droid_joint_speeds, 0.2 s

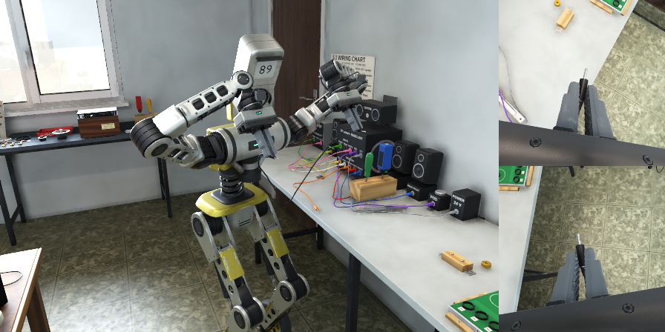R joints 128 53 -77 123 -80 103 73, 373 -190 388, 57 -1 -82, -2 -100 0, 9. L joints 148 54 -100 123 -73 90 67, 373 189 390, 57 -1 -82, -2 -100 0, 8. Torso joints 329. Base. Camera 1135 -851 698, -75 58 -33, 62 78 -4

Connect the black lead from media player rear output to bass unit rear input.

[-0.02, 0.02, 0.00, -0.02, 0.00, -0.02, -0.08, 1.00, -0.01, -0.01, -0.01, -0.01, -0.01, -0.01, 0.00, 1.00, 0.000, -0.129, -0.002, 0.22]
